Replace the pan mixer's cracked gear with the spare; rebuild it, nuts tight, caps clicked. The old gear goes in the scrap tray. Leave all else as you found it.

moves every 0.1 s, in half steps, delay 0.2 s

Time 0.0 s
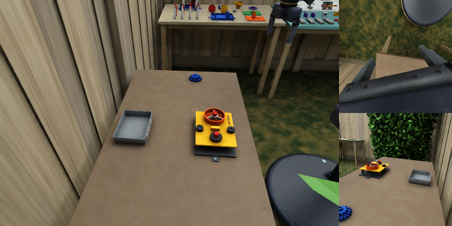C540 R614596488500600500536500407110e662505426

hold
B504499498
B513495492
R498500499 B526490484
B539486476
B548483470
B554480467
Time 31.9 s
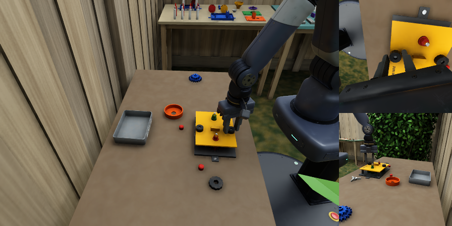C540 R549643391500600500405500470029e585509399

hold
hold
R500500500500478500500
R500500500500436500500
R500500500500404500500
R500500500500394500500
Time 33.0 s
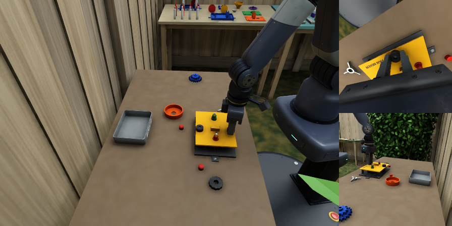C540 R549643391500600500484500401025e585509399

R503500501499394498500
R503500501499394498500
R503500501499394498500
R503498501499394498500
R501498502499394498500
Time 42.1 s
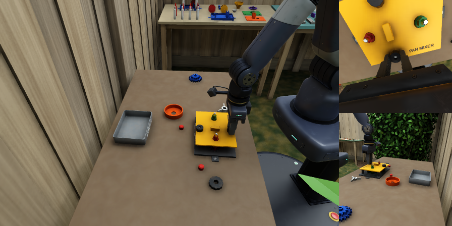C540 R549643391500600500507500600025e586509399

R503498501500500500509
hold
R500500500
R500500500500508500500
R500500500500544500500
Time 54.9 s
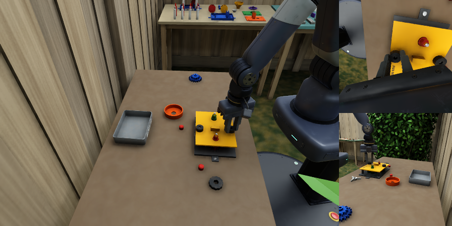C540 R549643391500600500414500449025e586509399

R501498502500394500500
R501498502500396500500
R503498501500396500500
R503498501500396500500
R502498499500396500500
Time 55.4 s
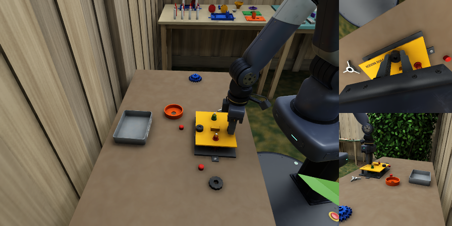C540 R549642391500600500485500401025e586509399

R502498499500394500500
R503498501500396500500
R503498501500396500500
R503498501500396500500
R502498499500394500500
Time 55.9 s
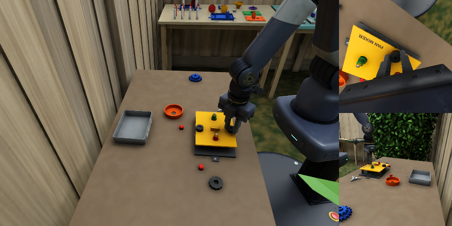C540 R549642391500600500574500433025e586509399

R502498499500394500500
R502498499500396500500
R503498501500396500500
R503498501500394500500
R503498501500394500500
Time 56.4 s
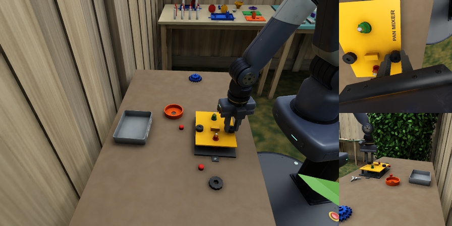C540 R549642391500600500594500533025e586509399

R503498501500394500500
R503498501500394500500
R503498501500402500500
R503498501500438500500
R503498501500478500500
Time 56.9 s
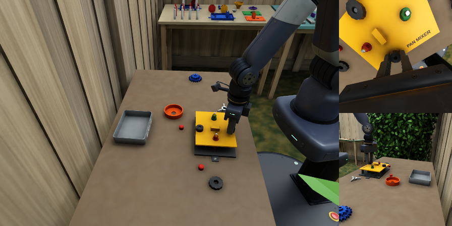C540 R549642391500600500525500597025e586509399

hold
hold
R503498501500500500510
R503498501500500500509
hold
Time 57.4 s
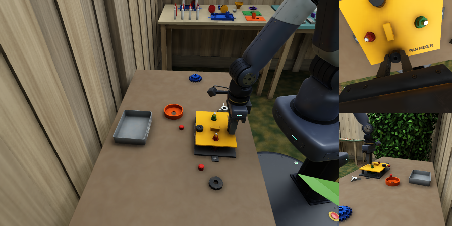C540 R549642391500600500507500600025e586509399

R500500500500502500500
R500500500500508500500
R500500500500544500500
R501498502500584500500
R501498502500602500500
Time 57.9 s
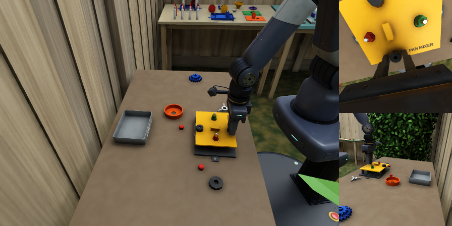C540 R549642391500600500520500598034e586509399

R501500502500604500500
R500500500500604500500
R500500500500606500500
R500500500500606500500
R501500502500606500500
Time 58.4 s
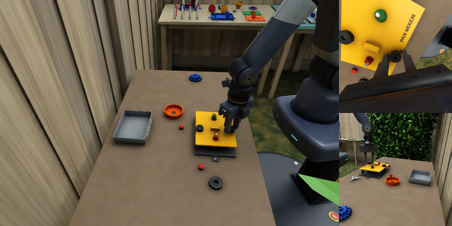C540 R549642391500600500588500548034e586509399

R501498502500606500500
R503498501500604500500
R502500499500604500500
R500500500500606500500
R501500502500606500500
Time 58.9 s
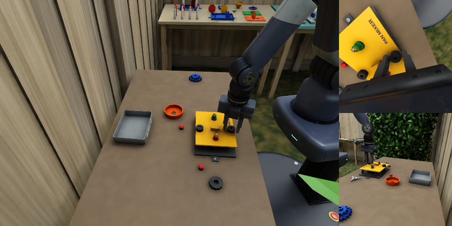C540 R549642391500600500584500446034e586509399

R501498502500606500500
R500498500500606500500
R500500500500606500500
R501500502500604500500
R501500502500604500500
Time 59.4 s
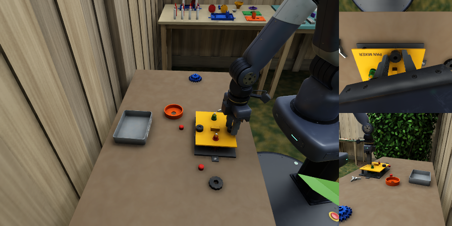C540 R549642391500600500501500400034e586509399

R501498502500606500500
R500498500500606500500
R500500500500606500500
R500500500500606500500
R501500502500604500500
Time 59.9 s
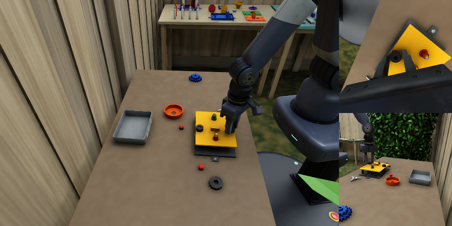C540 R549642391500600500423500436034e586509399

R501498502500604500500
R503500501500606500500
R500500500500606500500
R500500500500606500500
R501498502501598502500
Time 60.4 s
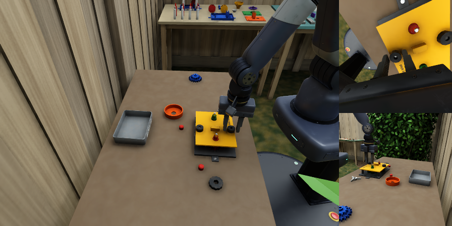C540 R549642391500600500404500529034e586509399

R503498501501560502500
R500498500500520500500
R500500500
hold
R501500502500500500500
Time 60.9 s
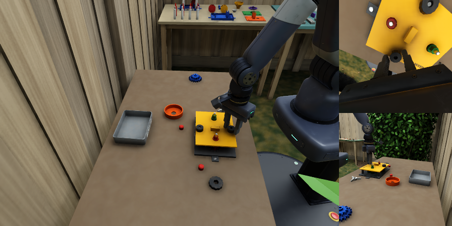C540 R549642391500600500434500575034e586509399

hold
R501498502500500500466
hold
hold
hold
R500500500500476500500
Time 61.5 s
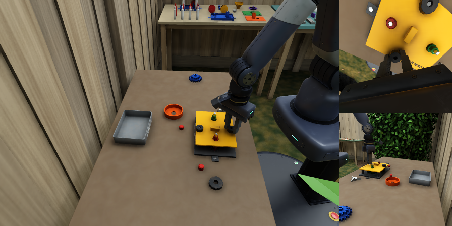C540 R549642391500600500434500575025e586509399

R500500500500434500500
R500500500500404500500
R502500499500394500500
R502500499500392500500
R502498499500394500500
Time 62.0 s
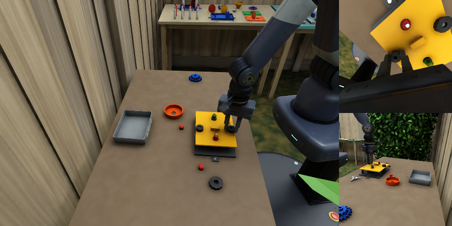C540 R549642391500600500403500523025e586509399

R502498499500392500500
R502498499500394500500
R502498499499394498500
R502498499499392498500
R503498501500394500500
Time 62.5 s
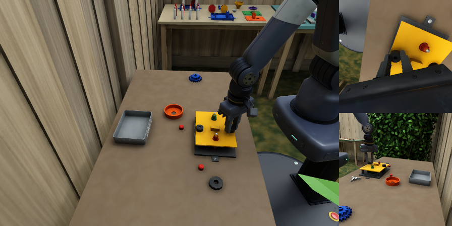C540 R549642391500600500421500439025e586509399

R503498501500392500500
R503498501499392498500
R503498501499394498500
R503498501500392500500
R503498501499392498500
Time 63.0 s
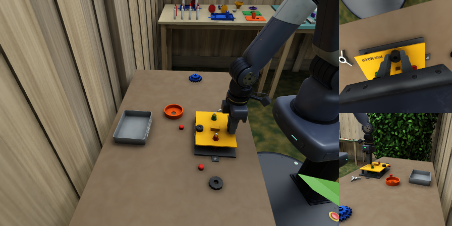C540 R549642391500600500508500400025e586508399

R503496501499394498500
R503496501500392500500
R503496501500392500500
R503496501499394498500
R503496501500394500500
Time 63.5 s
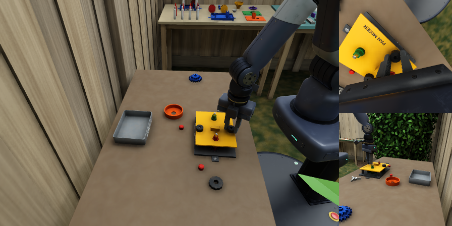C540 R549642391500600500589500454025e587508399

R503496501500394500500
R503496501499394498500
R501496502500392500500
R501496502500418500500
R500498500500460500500
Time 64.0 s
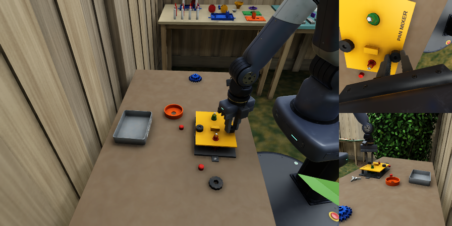C540 R549642391500600500587500550025e587508399

hold
R501500502
hold
R501492502500502500500
R500474500
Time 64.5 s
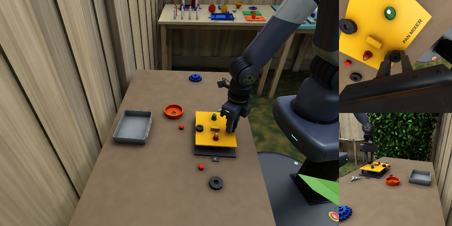C540 R549642391500600500570500572025e587508399

R499464494500516500500
R499462485500538500500
R497476468500558500500
R496496448500570500500
R494514436500580500500
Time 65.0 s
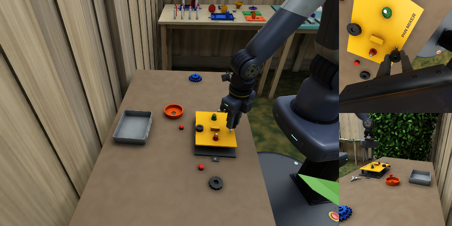C540 R549634389500600500583500556025e593506399

R495522433500590500500
R493524434498594501500
R492526432498596501500
R493526434500596500500
R495526437500596500500
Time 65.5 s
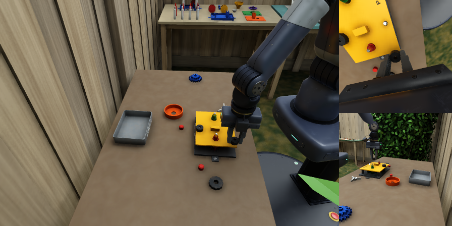C540 R547639371500600500598500481025e589509391

R496528448498588501500
R495534460498582501500
R498536474498570501500
R500536487500556500500
R500534496498536501500
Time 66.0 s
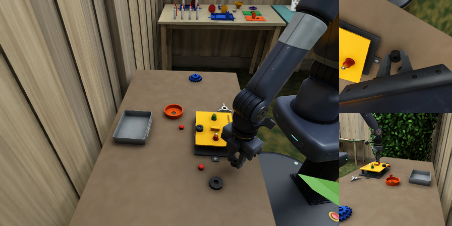C540 R545647357500600500553500415025e582515380

R500530500
R501518502
R501506502500500500500
hold
hold
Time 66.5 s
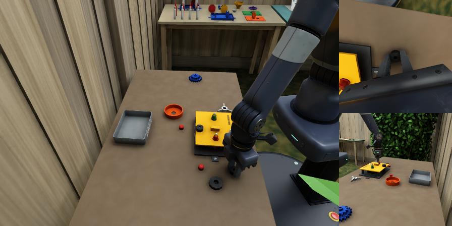C540 R545654356500600500533500406025e577520376

R501504502500500500513
hold
R501502502
hold
R501488502
R500472500
